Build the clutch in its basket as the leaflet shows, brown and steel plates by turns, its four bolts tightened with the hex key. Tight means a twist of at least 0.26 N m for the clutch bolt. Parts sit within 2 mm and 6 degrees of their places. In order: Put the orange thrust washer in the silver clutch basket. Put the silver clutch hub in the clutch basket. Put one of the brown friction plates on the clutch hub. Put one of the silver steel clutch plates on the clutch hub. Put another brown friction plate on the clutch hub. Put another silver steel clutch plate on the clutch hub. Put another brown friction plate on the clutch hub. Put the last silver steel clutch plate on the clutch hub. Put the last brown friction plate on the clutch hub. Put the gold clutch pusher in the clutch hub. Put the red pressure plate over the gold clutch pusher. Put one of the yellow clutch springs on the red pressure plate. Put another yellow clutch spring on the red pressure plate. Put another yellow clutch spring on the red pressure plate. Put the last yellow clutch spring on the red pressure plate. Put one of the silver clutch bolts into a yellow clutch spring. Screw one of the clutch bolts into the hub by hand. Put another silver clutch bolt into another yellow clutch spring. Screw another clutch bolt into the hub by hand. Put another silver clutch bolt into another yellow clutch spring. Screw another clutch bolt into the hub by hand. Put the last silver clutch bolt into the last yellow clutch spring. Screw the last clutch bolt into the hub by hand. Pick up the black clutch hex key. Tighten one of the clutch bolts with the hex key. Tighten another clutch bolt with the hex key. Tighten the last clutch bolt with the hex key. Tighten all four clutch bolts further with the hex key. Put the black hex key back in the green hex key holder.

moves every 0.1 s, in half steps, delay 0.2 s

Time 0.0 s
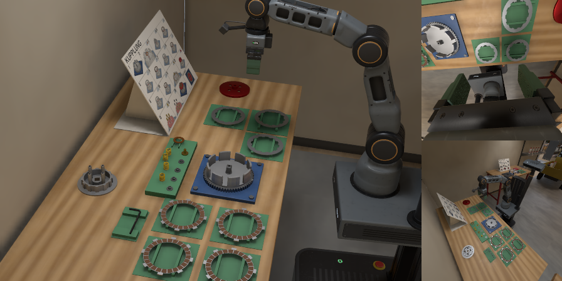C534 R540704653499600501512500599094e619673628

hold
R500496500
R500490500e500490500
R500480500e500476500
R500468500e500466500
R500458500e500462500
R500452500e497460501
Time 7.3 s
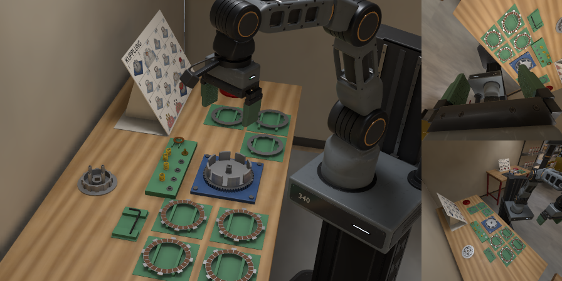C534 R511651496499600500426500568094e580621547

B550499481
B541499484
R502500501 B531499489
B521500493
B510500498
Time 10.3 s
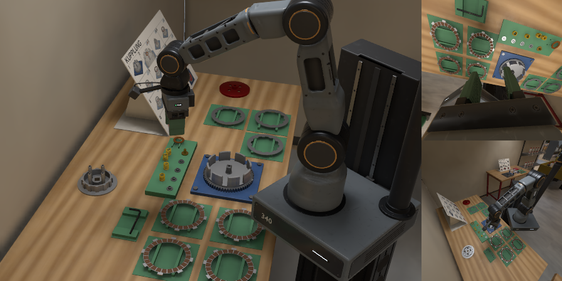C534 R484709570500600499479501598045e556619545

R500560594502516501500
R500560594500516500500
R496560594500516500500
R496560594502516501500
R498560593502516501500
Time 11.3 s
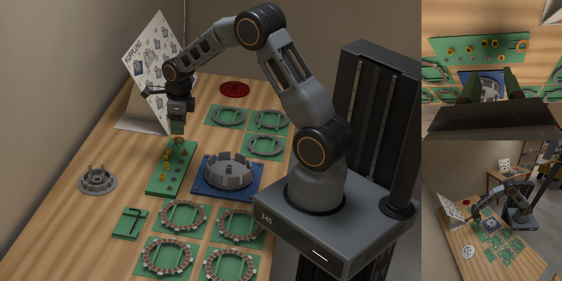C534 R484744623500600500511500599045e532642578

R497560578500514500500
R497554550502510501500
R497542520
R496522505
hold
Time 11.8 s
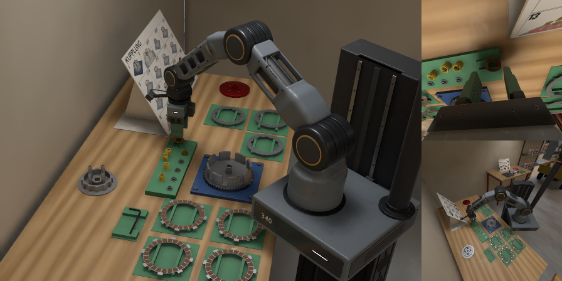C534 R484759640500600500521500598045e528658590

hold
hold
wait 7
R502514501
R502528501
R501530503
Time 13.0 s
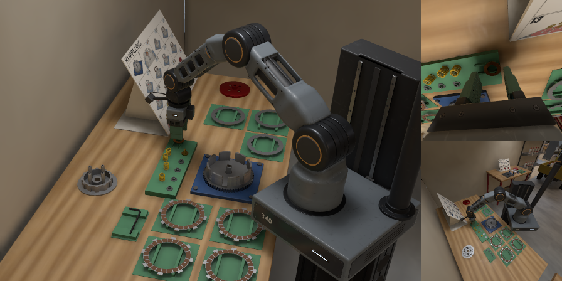C534 R483760640500600500521500598045e528659590

R499524502
R500514500
hold
hold
R501500498500500500484
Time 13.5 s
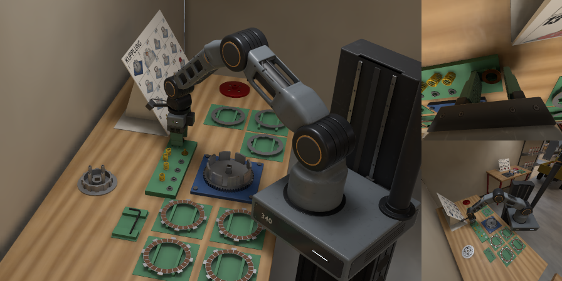C534 R483766640500600500521500598044e527662592

hold
hold
R500500500
hold
hold
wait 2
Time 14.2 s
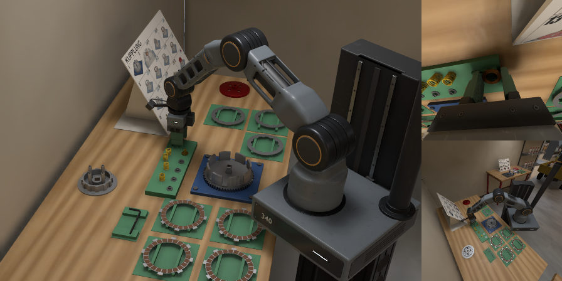C534 R483766640500600500521500598035e527662592

R503482497500500500492
R511464487
R532458465
R553466441
R566472428
R570478423
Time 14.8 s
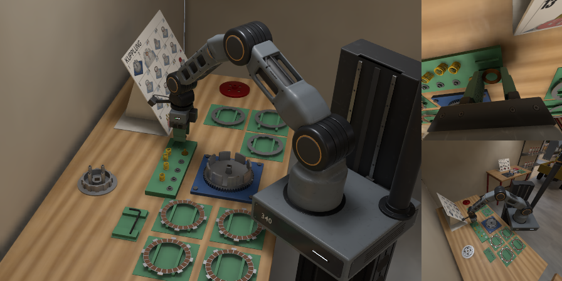C534 R488759635500600500521500598035e531650587

R571480422
R571480422
R573478422
R570480423
R567486427
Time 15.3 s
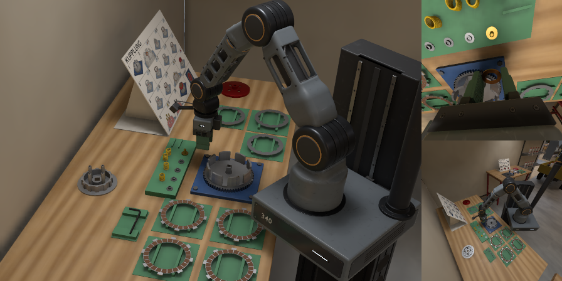C534 R508753614500600500521500598035e542634575

R560496435
R538514459
R515526482
R503520497
hold
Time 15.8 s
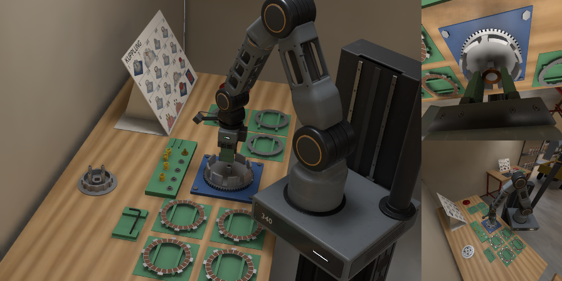C534 R522753598500600500521500598035e548628569

R500500500
hold
hold
hold
hold
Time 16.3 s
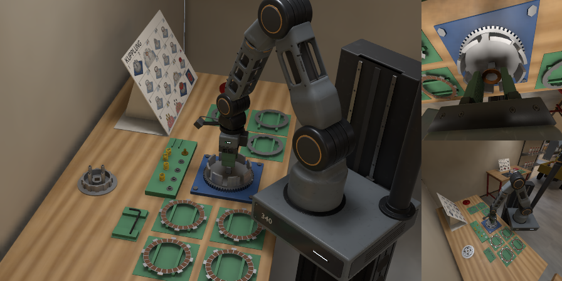C534 R522755598500600500521500598035e547629570

R500500500
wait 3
R500502500
R500506500
R500510500
R500510500
R502510501
R502510501
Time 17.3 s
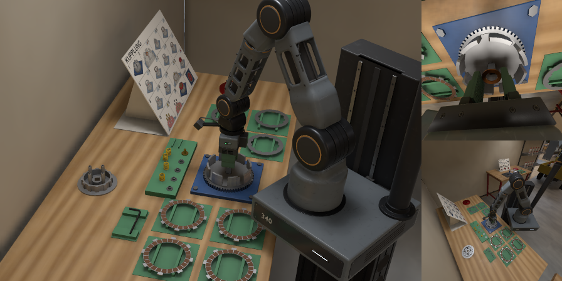C534 R522756598500600500521500598035e546630571

R499510502
R499510502
R500510500
R500510500
R500510500
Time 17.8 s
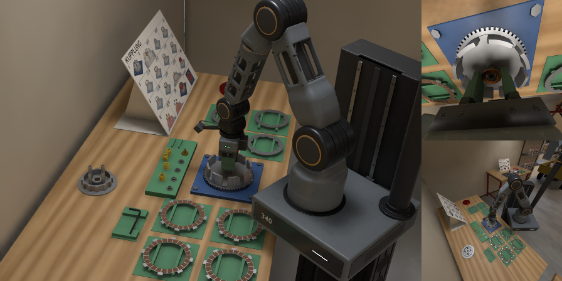C534 R522759598500600500521500598035e545631573

R500510500
R500510500
R500510500
R501510498
R501512498
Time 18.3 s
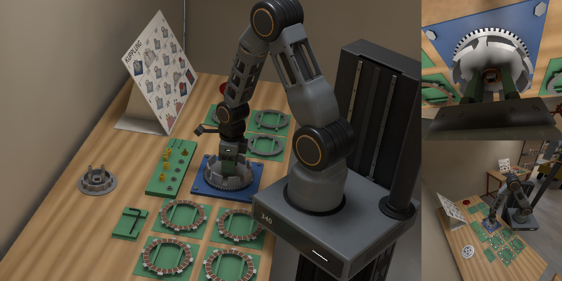C534 R522762598500600500521500598035e543633575

R500512500
R500510500
R500506500
R500500500
hold
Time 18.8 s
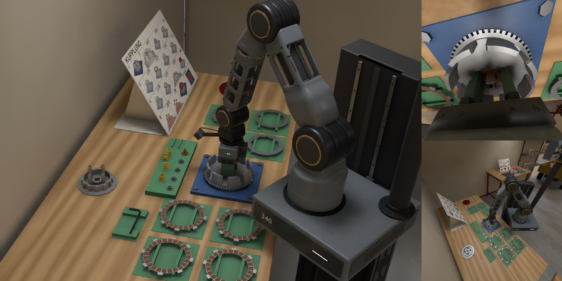C534 R522765598500600500521500598035e541635577

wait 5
R501502498
hold
R501504498
hold
hold
hold
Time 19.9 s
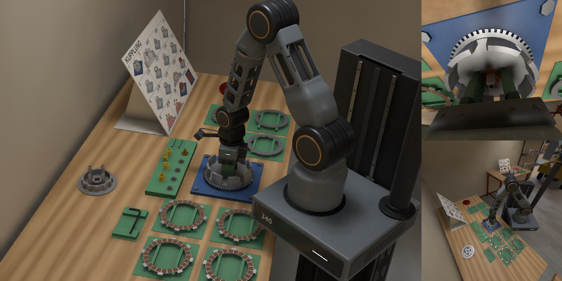C534 R522765598500600500521500598035e541635577

R501502498
hold
hold
R501504498
hold
hold
hold
R500500500500500500500
hold
hold
hold
R500500500500500500510
R500500500500500500509
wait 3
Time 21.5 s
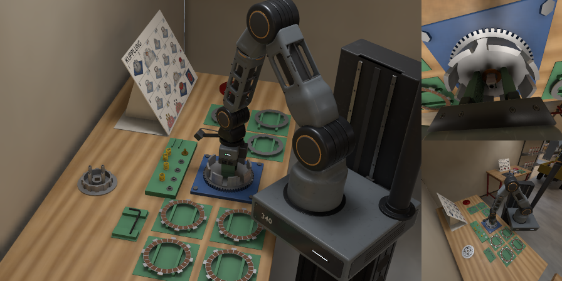C534 R523765598500600500521500598035e541635577

hold
R500494500
R501476498
R497454497
R484432496498502499500
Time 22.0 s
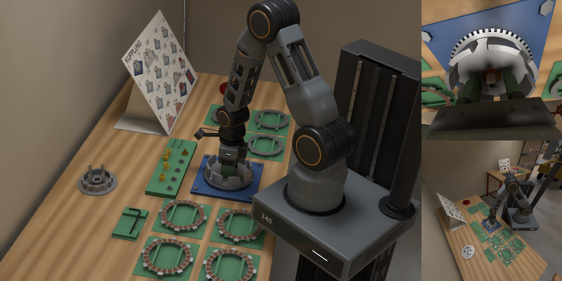C534 R523763598500600500521500598044e543634575

R463430497498504499536
R427458495500508500500
R403486492500512500500
R392498493500514500500
R392500493500514500500
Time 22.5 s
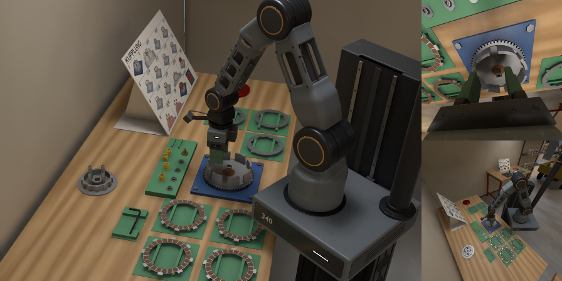C534 R508750596500600500527500596057e543629566

R393502491500514500500
R391502490500514500500
R393500491500514500500
R393500491499514502500
R393502491499512502500
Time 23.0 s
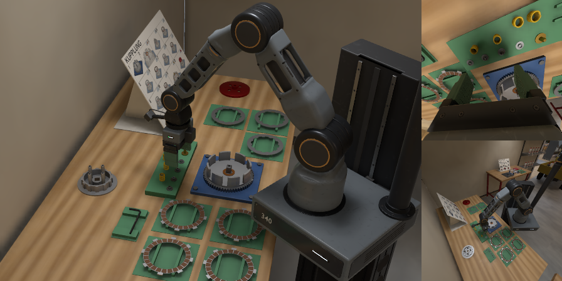C534 R479749594501600500540499592080e529637565

R393502491500512500500
R393500491500514500500
R393500491499514502500
R392502493499514502500
R395502491499512502500
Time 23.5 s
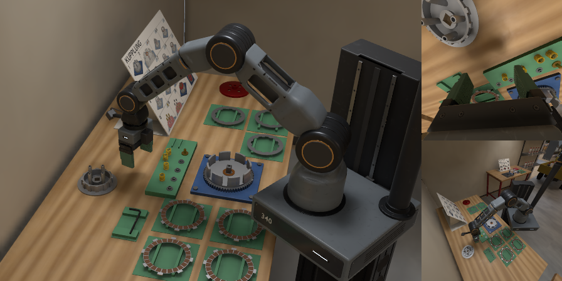C534 R450749591501600500551500586080e514652564

R399506491502512501500
R417514493502512501500
R452526497
R481528499
R496518501
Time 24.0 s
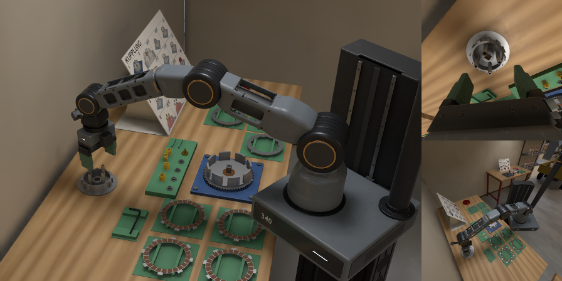C534 R427752589501600500560499580080e502675563

R498506499
hold
hold
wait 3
R500512500
R499526497
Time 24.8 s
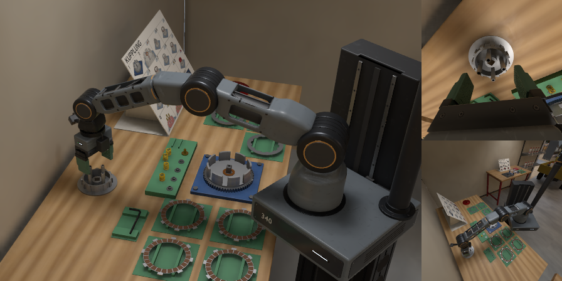C534 R426754589500600500559500580080e502677563

R499534497500498500500
R498534499
R500530500
R500526500
R500514500
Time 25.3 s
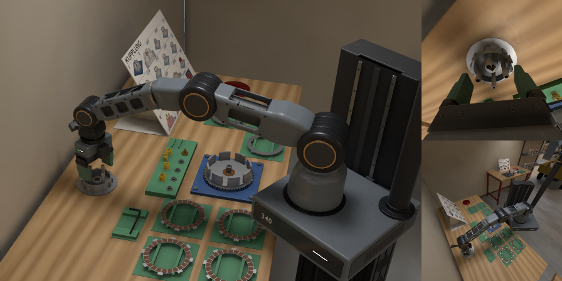C534 R426762589500600500559500581080e501683563

hold
hold
R500500500499500502460
R500500500500500500460
R500500500500500500460
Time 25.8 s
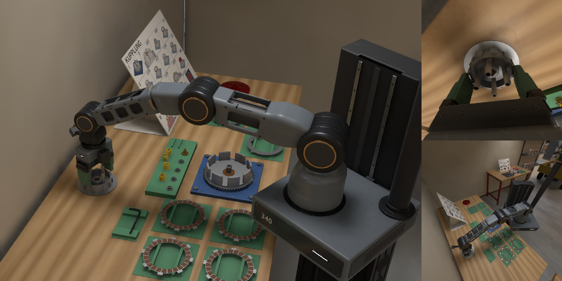C534 R426764589500600500559500581080e501684564

hold
R500500500500500500460
R500500500500500500460
R500500500500500500460
R500500500500500500490
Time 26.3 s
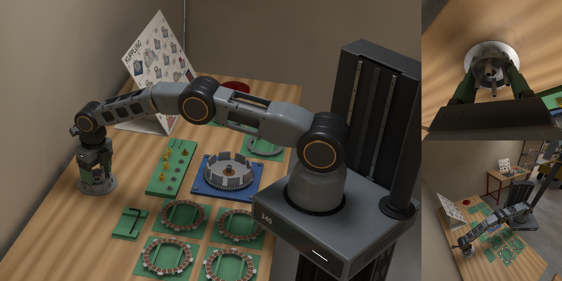C534 R426764589500600500559500581062e501684564

R500500500500500500490
R500500500500500500490
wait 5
R504480499
R513462500500502500500
R538454505500504500500
R569458508500508500500
R590466509500510500500
